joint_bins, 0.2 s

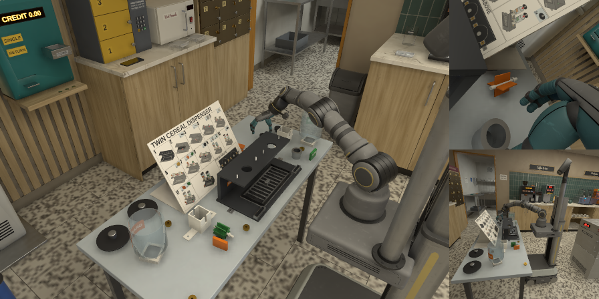R joints 21 62 -29 52 66 66 -89, 597 -238 92, 0 1 -100, 87 50 0, 66, tips 13 0 105, 20 78 105, 5 78 105. Torso joints 476. Base. Camera -21 898 887, 49 -66 -57, -81 -59 -1

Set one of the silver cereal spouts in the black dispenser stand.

130 135 131 127 130 122 123 209 128 128 128 128 128 128 128 128 128 128 128 128 128
